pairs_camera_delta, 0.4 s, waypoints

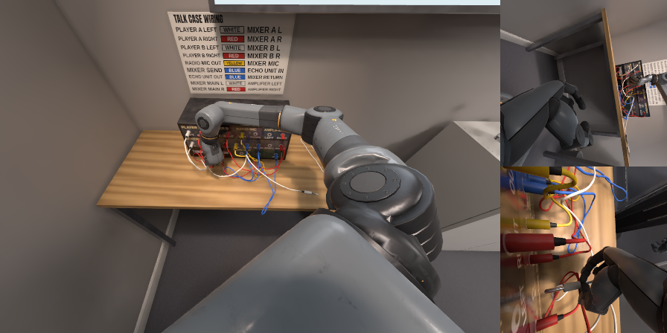R -179 -34 726, -55 20 81, 47 88 10, 0, tips 15 37 108, 24 51 109, 6 45 63, -14 43 56. L -137 538 477, 66 -69 29, 58 22 -79, 12, tips 17 -26 108, 26 -66 109, 6 -44 75, -13 -40 67. Base. Head -35 52. Camera 1445, 0 -61 -79

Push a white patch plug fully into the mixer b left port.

R: position x=+1 y=-5 z=+3 rotation rx=+0.5 ry=-0.3 rz=-0.4 thumb thumb_x=+3 thumb_y=+6 thumb_z=-3 index index_x=+0 index_y=-6 index_z=-4 middle middle_x=+0 middle_y=+0 middle_z=+1 ring ring_x=+0 ring_y=+0 ring_z=+0 | L: position x=+0 y=+0 z=+0 grip=+1 thumb thumb_x=+0 thumb_y=+0 thumb_z=+0 index index_x=+0 index_y=-1 index_z=+0 middle middle_x=+0 middle_y=+0 middle_z=+0 ring ring_x=+0 ring_y=+0 ring_z=+0 | base forward=+0 left=+0 turn_left=+0.0
